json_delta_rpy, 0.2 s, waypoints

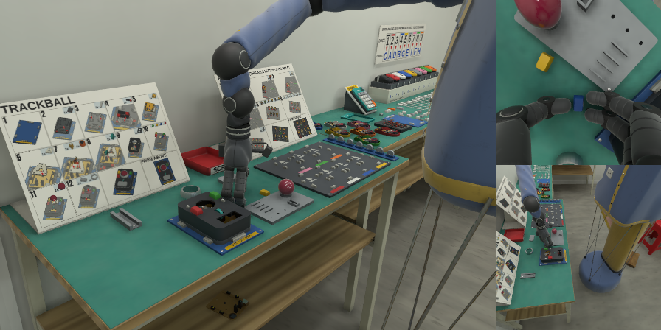R 595 -108 -5, -2 0 -100, -28 96 0, 22, tips 0 -23 158, 15 21 160, -15 21 160. Camera 165 733 483, 40 -83 -38, -90 -44 3

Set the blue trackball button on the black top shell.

{"arm": {"position": {"x": 0.2, "y": -0.1, "z": 0.1}, "rotation": {"roll": 0.0, "pitch": -0.1, "yaw": 0.0}, "grip": 0.10, "thumb": {"thumb_x": 0.0, "thumb_y": 4.0, "thumb_z": 0.0}, "index": {"index_x": 0.0, "index_y": -5.0, "index_z": -1.0}, "middle": {"middle_x": 0.0, "middle_y": -4.1, "middle_z": -0.1}}}
